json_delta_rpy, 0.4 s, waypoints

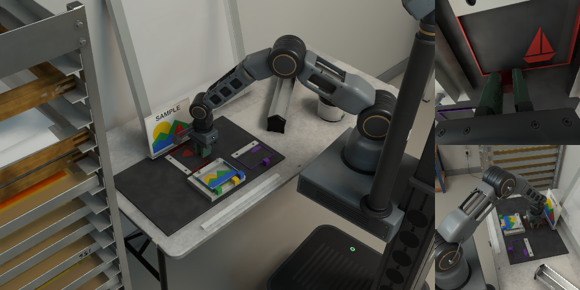R 540 225 33, -1 0 -100, 100 -9 -1, 18. Base. Camera -363 1212 1206, 49 -58 -65, -76 -65 1

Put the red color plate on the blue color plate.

{"arm": {"position": {"x": 0.2, "y": 0.1, "z": 7.9}, "rotation": {"roll": 0.0, "pitch": -0.1, "yaw": 0.0}, "grip": 0.00}}
